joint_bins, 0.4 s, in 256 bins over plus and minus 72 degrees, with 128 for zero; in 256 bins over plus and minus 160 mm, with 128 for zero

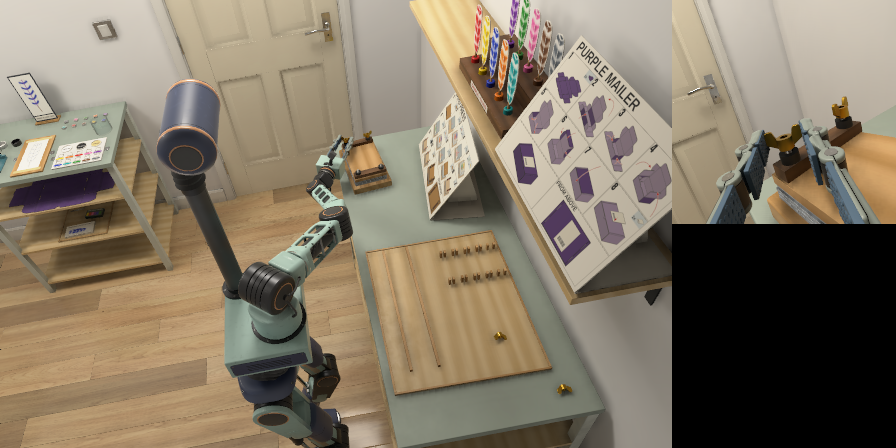R joints -49 107 71 51 -28 -49 126, 327 838 101, 49 87 2, 87 -49 -2, 37. Torso joints 425. Base. Camera 220 -791 1399, 1 68 -73, 98 -14 -12

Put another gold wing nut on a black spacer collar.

128 128 128 128 127 128 129 96 128 128 128 128
